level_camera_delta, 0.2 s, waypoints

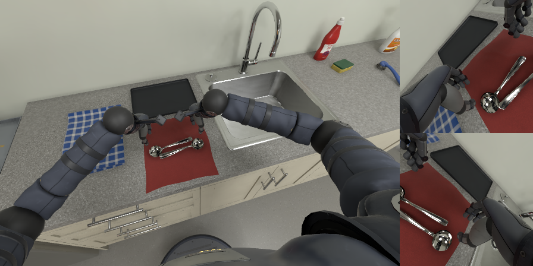R -9 555 434, 3 100 -7, -42 8 91, 38, tips 15 20 124, 21 74 126, 4 74 125, -12 74 122, -28 76 109. L -199 554 383, 0 100 -8, 8 -8 -99, 38, tips 15 -20 124, 21 -73 125, 4 -73 125, -12 -74 122, -28 -76 109. Base. Head -14 54. Camera 616, 0 81 59, 100 0 0

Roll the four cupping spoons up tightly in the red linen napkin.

R486507551506500502499t500499500i500500499m500501500r500500500l500500500 L487507552506499500501t500500500i500500500m500499500r500500500l500500500 B500500500 E500500
